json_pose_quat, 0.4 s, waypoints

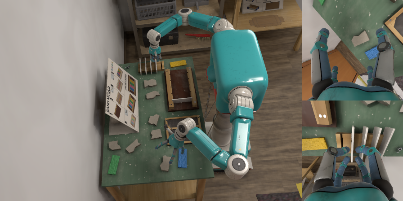R 482 -300 81, 4 1 -100, 77 -63 3, 25, tips 0 -19 123, 19 0 123, 0 19 123, -18 0 123. L 399 425 145, 43 18 -89, 4 -98 -18, 126, tips 0 73 123, 73 0 123, 0 -73 123, -73 0 123. Base. Camera 349 1031 1509, 9 -56 -82, -99 -1 -11
{"right": {"position": [0.482, -0.300, 0.081], "rotation": [0.005, 0.903, 0.428, 0.020], "gripper": 0.025, "thumb": [0.000, -0.019, 0.123], "index": [0.019, 0.000, 0.123], "middle": [0.000, 0.019, 0.123], "ring": [-0.018, 0.000, 0.123]}, "left": {"position": [0.399, 0.425, 0.145], "rotation": [0.092, -0.971, -0.001, -0.219], "gripper": 0.126, "thumb": [0.000, 0.073, 0.123], "index": [0.073, 0.000, 0.123], "middle": [0.000, -0.073, 0.123], "ring": [-0.073, 0.000, 0.123]}, "base": [0.000, 0.000, 0.000]}

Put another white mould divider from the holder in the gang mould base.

{"right": {"position": [0.486, -0.309, 0.052], "rotation": [0.002, 0.912, 0.411, 0.000], "index": [0.019, 0.000, 0.122], "middle": [0.000, 0.020, 0.123], "ring": [-0.019, 0.000, 0.123]}}
